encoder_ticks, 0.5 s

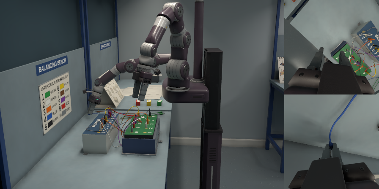R joints 8 92 -1 34 28 41 115, 684 -213 50, 32 26 -91, -61 79 1, 10. L joints 59 -9 25 121 13 30 -33, 247 444 339, 21 14 -97, 58 -82 1, 50. Torso joints 856. Base. Camera 72 1824 696, 11 -96 -24, -99 -11 -2
2145,3096,2038,2440,2364,2511,3353,10,2714,1941,2338,3420,2192,2395,1669,50,856,0,0,2048

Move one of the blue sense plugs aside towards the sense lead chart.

2040,3076,2078,2516,2315,2333,3606,0,2713,1941,2338,3420,2192,2395,1670,50,856,0,0,2048
